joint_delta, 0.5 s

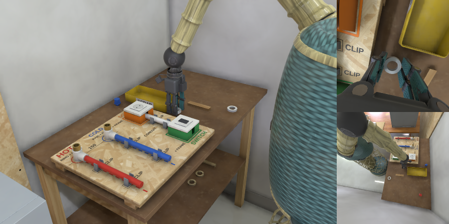R joints 135 9 6 114 -29 -24 26, 675 -233 45, 0 -1 -100, -3 -100 1, 40. Torso joints 615. Base. Camera 10 809 739, 48 -72 -50, -84 -54 -3

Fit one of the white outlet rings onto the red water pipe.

R579499554494510401474490 B500500500
